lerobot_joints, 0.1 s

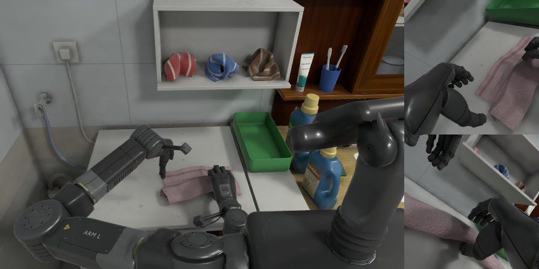R joints 45 0 -84 88 -44 -77 86, 504 145 42, 76 11 -64, 63 8 77, 51, tips 15 14 124, 21 79 126, 4 80 125, -12 80 122, -27 82 109. L joints 64 67 -59 111 61 -61 32, 512 302 120, 9 -2 -100, -97 20 -9, 73, tips 15 -3 124, 21 -90 126, 4 -91 125, -12 -92 121, -27 -92 108. Torso joints 293. Base. Camera -252 249 786, 81 -7 -58, -6 -100 3
{"right_j1.pos": 45.4, "right_j2.pos": -0.3, "right_j3.pos": -83.6, "right_j4.pos": 88.1, "right_j5.pos": -43.7, "right_j6.pos": -76.5, "right_j7.pos": 86.4, "right_grip.pos": 53, "right_thumb_x.pos": 14.9, "right_thumb_y.pos": 13.6, "right_thumb_z.pos": 123.9, "right_index_x.pos": 21.4, "right_index_y.pos": 79.1, "right_index_z.pos": 125.7, "right_middle_x.pos": 3.8, "right_middle_y.pos": 79.7, "right_middle_z.pos": 124.9, "right_ring_x.pos": -12.3, "right_ring_y.pos": 79.6, "right_ring_z.pos": 121.5, "right_little_x.pos": -27.3, "right_little_y.pos": 81.7, "right_little_z.pos": 109.2, "left_j1.pos": 64.1, "left_j2.pos": 67.2, "left_j3.pos": -58.5, "left_j4.pos": 110.9, "left_j5.pos": 60.6, "left_j6.pos": -61.4, "left_j7.pos": 32.3, "left_grip.pos": 76, "left_thumb_x.pos": 15.2, "left_thumb_y.pos": -3.1, "left_thumb_z.pos": 124.4, "left_index_x.pos": 21.3, "left_index_y.pos": -90.3, "left_index_z.pos": 125.8, "left_middle_x.pos": 4.1, "left_middle_y.pos": -91.0, "left_middle_z.pos": 125.2, "left_ring_x.pos": -12.4, "left_ring_y.pos": -91.7, "left_ring_z.pos": 121.3, "left_little_x.pos": -27.4, "left_little_y.pos": -91.6, "left_little_z.pos": 108.4, "t1.pos": 293.0, "forward.pos": 0.0, "left.pos": 0.0, "turn_left.pos": 0.0}

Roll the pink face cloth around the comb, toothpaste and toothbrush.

{"right_j1.pos": 45.6, "right_j2.pos": 0.4, "right_j3.pos": -84.5, "right_j4.pos": 91.7, "right_j5.pos": -43.1, "right_j6.pos": -79.3, "right_j7.pos": 85.0, "right_grip.pos": 53, "right_thumb_x.pos": 15.0, "right_thumb_y.pos": 14.2, "right_thumb_z.pos": 124.4, "right_index_x.pos": 21.3, "right_index_y.pos": 79.1, "right_index_z.pos": 125.7, "right_middle_x.pos": 4.0, "right_middle_y.pos": 79.3, "right_middle_z.pos": 125.4, "right_ring_x.pos": -13.0, "right_ring_y.pos": 79.8, "right_ring_z.pos": 121.8, "right_little_x.pos": -27.2, "right_little_y.pos": 81.8, "right_little_z.pos": 109.1, "left_j1.pos": 64.2, "left_j2.pos": 67.2, "left_j3.pos": -58.5, "left_j4.pos": 110.9, "left_j5.pos": 60.6, "left_j6.pos": -61.4, "left_j7.pos": 32.3, "left_grip.pos": 75, "left_thumb_x.pos": 14.9, "left_thumb_y.pos": -2.5, "left_thumb_z.pos": 124.3, "left_index_x.pos": 21.3, "left_index_y.pos": -90.3, "left_index_z.pos": 125.8, "left_middle_x.pos": 4.1, "left_middle_y.pos": -90.8, "left_middle_z.pos": 125.2, "left_ring_x.pos": -12.4, "left_ring_y.pos": -92.2, "left_ring_z.pos": 121.5, "left_little_x.pos": -27.7, "left_little_y.pos": -93.0, "left_little_z.pos": 107.7, "t1.pos": 292.6, "forward.pos": 0.0, "left.pos": 0.0, "turn_left.pos": 0.0}
